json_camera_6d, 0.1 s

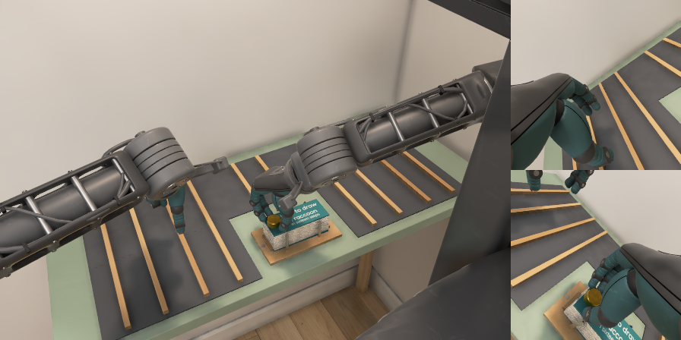R 35 93 797, 7 77 64, -68 -43 59, 29, tips 15 24 124, 24 68 125, 6 69 125, -10 42 56. L -145 75 747, 5 76 65, 42 58 -70, 61, tips 15 -9 124, 24 -85 125, 6 -85 125, -10 -40 66. Base. Camera 1469, -6 -77 -63
{"right": {"position": [0.035, 0.093, 0.797], "rotation": [-0.726, 0.479, -0.493, -0.684, -0.428, 0.590], "gripper": 0.029, "thumb": [0.015, 0.024, 0.124], "index": [0.024, 0.068, 0.125], "middle": [0.006, 0.069, 0.125], "ring": [-0.010, 0.042, 0.056]}, "left": {"position": [-0.145, 0.075, 0.747], "rotation": [0.905, -0.308, 0.293, 0.422, 0.575, -0.701], "gripper": 0.061, "thumb": [0.015, -0.009, 0.124], "index": [0.024, -0.085, 0.125], "middle": [0.006, -0.085, 0.125], "ring": [-0.010, -0.040, 0.066]}, "base": [0.000, 0.000, 0.000]}

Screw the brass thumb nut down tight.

{"right": {"position": [0.034, 0.091, 0.797], "rotation": [-0.409, 0.603, -0.685, -0.910, -0.220, 0.350], "gripper": 0.030, "thumb": [0.015, 0.024, 0.124], "index": [0.024, 0.069, 0.125], "middle": [0.006, 0.069, 0.125], "ring": [-0.010, 0.040, 0.064]}, "left": {"position": [-0.145, 0.074, 0.747], "rotation": [0.905, -0.307, 0.293, 0.422, 0.576, -0.700], "gripper": 0.061, "thumb": [0.015, -0.009, 0.124], "index": [0.024, -0.084, 0.125], "middle": [0.006, -0.085, 0.125], "ring": [-0.010, -0.040, 0.067]}, "base": [0.000, 0.000, 0.000]}
